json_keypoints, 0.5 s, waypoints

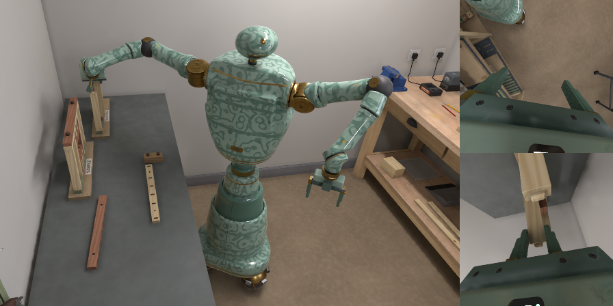R 77 -787 1125, -59 -39 -71, 56 -83 -2, 31. L 310 422 1008, 0 0 -100, 1 100 0, 110. Base. Camera 1488 399 2021, -76 -25 -60, -35 93 7
{"right": {"points": [147.8, -740.3, 1209.8, 62.3, -765.7, 1125.6, 91.1, -807.8, 1124.6]}, "left": {"points": [310.3, 421.6, 1127.5, 310.7, 486.8, 1007.6, 309.9, 356.8, 1007.4]}, "base": [0.0, 0.0, 0.000]}

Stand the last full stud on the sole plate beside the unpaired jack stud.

{"right": {"points": [157.7, -749.7, 1194.5, 75.4, -781.1, 1110.4, 98.8, -814.8, 1110.1]}, "left": {"points": [309.7, 422.0, 1127.4, 310.2, 487.2, 1007.5, 309.4, 357.2, 1007.3]}}
